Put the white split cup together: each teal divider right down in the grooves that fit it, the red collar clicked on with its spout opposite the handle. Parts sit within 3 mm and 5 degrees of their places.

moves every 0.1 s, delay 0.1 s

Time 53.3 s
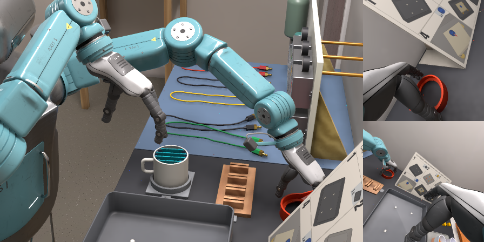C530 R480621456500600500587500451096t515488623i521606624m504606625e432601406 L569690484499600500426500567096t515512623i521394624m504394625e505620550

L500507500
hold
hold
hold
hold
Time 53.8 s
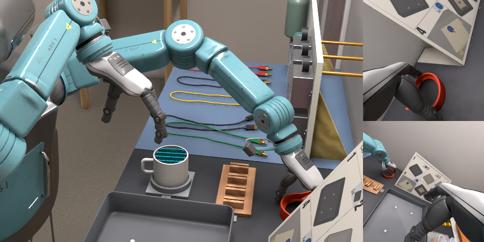C530 R480621456500600500587500451096t515488623i521606624m504606625e432601406 L569692484499600500426500567096t515512623i521394624m504394625e505620550

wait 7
Lt500490502i500509501m500504500
Lt500489502m500505500
Li500508501
Lt500499500i500501500m500505500
Lm500505500
Lm500505500
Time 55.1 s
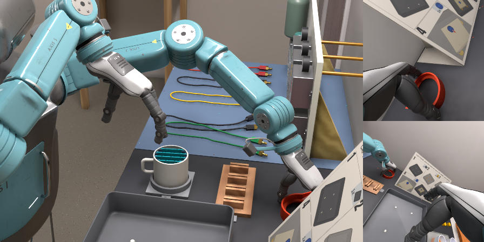C530 R480621456500600500587500451096t515488623i521606624m504606625e432601406 L569692484499600500426500567090t515505624i521401625m504400625e505620550

Lm500505500
Lt500493501i500505501m500501500
Lt500480502i500512502m500504500
Lt501468501i499519502m500508500
Lt501465500i499523501m500511500
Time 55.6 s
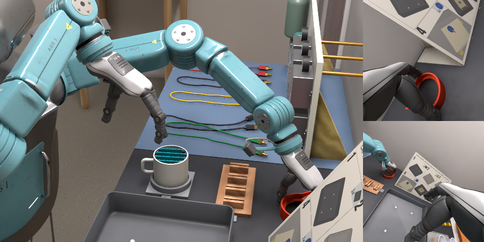C530 R480621456500600500587500451096t515488623i521606624m504606625e432601406 L569692484499600500426500567086t515504624i521402625m504403625e505620550

Lm501512500
hold
Lt502466499i499523501
hold
L500498500
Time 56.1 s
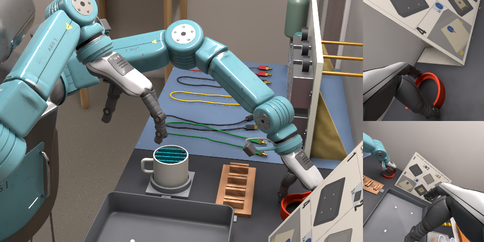C530 R480621456500600500587500451096t515488623i521606624m504606625e432601406 L569692484499600500426500567085t515503624i521403625m504403625e505620550

L500491500
L500482500
L500471500500502500500
L499462500500506500500
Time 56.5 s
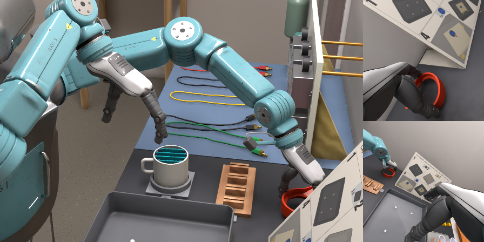C530 R480621456500600500587500451096t515488623i521606624m504606625e432601406 L569685484499600500427500568085t515503624i521403625m504403625e504618551

L498454501500512500500
L490457504500516500500
L475468510500517500500
L462482515500517500500
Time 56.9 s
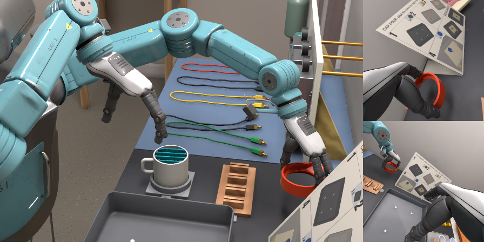C530 R481621456500600500587500451096t515488623i521606624m504606625e432601406 L564668486500600500442500582085t515503624i521403625m504403625e502614558

L454492518500516500500
L450499520500515501500
L449501521501515501500
L449501520501515501500
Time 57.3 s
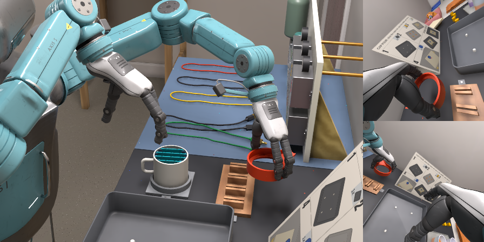C530 R480621456500600500587500451096t515488623i521606624m504606625e432601406 L544666495501600500463500593085t515503624i521403625m504403625e495614576

L449501520500515501500
L449501520500515501500
L448501520500515501500
L448501520500515501500
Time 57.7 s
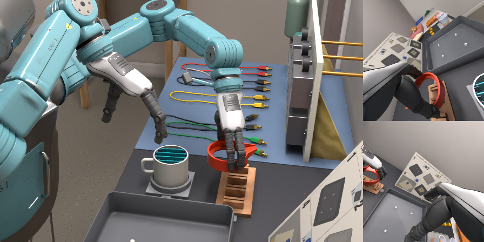C530 R480621456500600500587500451096t515488623i521606624m504606625e432601406 L523666503501600500484500599085t515503624i521403625m504403625e486620590

L449501520500515502500
L451501519501514502500
L456501517501513501500
L465503514500510501500
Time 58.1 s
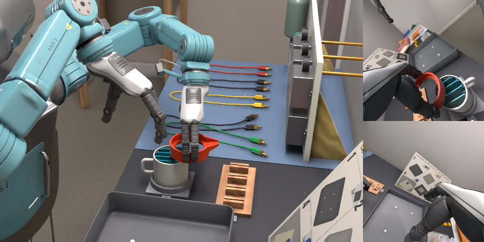C530 R480621456500600500587500451096t515488623i521606624m504606625e432601406 L502666512501600500505500600085t515503624i521403625m504403625e478628600

L478506509500506501500
L488507504501503501500
hold
hold
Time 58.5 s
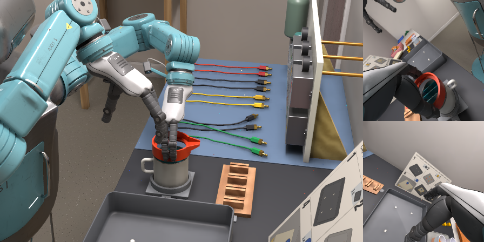C530 R480621456500600500587500451096t515488623i521606624m504606625e432601406 L496668514500600501511499599085t515503624i521403625m504403625e475632602

hold
L500504501499500501500
L500507502
L500509502t503467499m500512500
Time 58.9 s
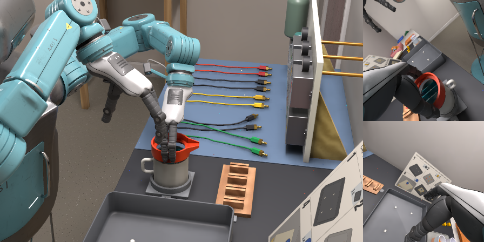C530 R480621456500600500587500451096t515488623i521606624m504606625e432601406 L496669514499600500511500599085t515503624i521403625m504403625e474633603

L500509500
L500509500500499500500
L500508500
L500508500
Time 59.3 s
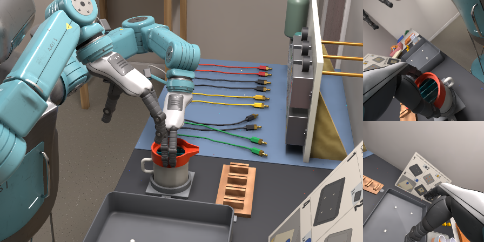C530 R480621456500600500587500451096t515488623i521606624m504606625e432601406 L496673515499600500510500600085t516503624i521403625m504403625e474634603

L500510500
L500513500
L500515501t500465499m501510500
L500515501
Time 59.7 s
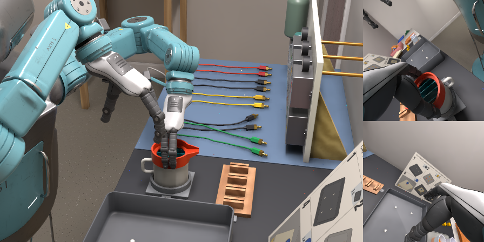C530 R480621456500600500587500451096t515488623i521606624m504606625e432601406 L496674514500600499510501600085t516503624i521404625m504404625e474635603

hold
R502500500
hold
L500513501
L500509501
L500504501
L500499501
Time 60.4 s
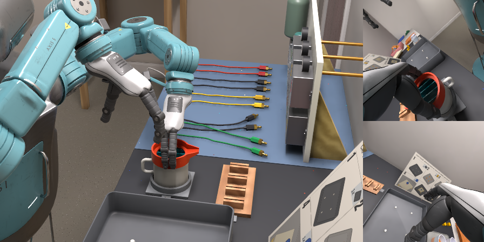C530 R480621456500600500587500451096t515488623i521606624m504606625e433601406 L496673514500600499510501600085t516503624i521404625m504404625e474635603

L500496501
L500495501
hold
hold
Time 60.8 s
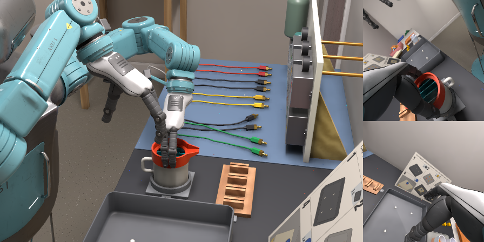C530 R480621456500600500587500451096t515488623i521606624m504606625e432601406 L496672515499600500510500600085t515503624i521403625m504403625e474635603

hold
L500501500t502466500m500511500
L500503500
L500504500
L500504500
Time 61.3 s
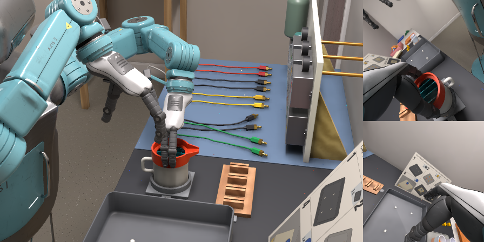C530 R480621456500600500587500451096t515488623i521606624m504606625e432601407 L496673515499600500510500599085t515503624i521403625m504403625e474635603

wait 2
Lt501474501i499517501m500508500
L501502500t500491501i500506501m500503500
L501501500t500501500i500499500m500499500
Lt500501500i500499500
L500500500t500501500i500498500m500498500
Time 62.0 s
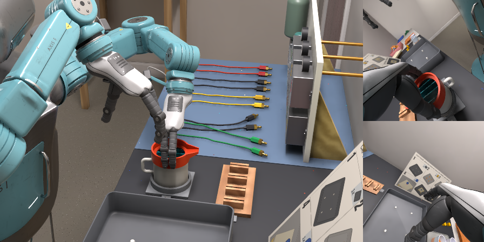C530 R480621456500600500587500451096t515488623i521606624m504606625e432601406 L496673514499600500510500599089t516506624i522402625m504402625e474634603

L500499501t500501500i500498500m500497500
L500494501t500505500i499496500m500494500
L500489500t499507499i499496500m500493500
L500484499i499495499
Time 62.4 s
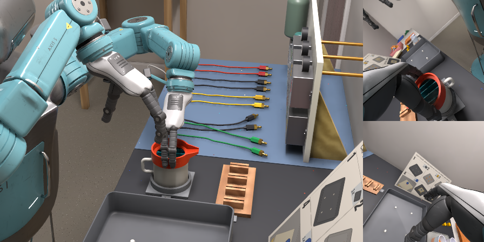C530 R480621456500600500587500451096t515488623i521606624m504606625e432601406 L496671515499600500510500599096t516510623i521397625m504397626e474634603

L500481500
L500476500
L500472500t500499500
L500470500
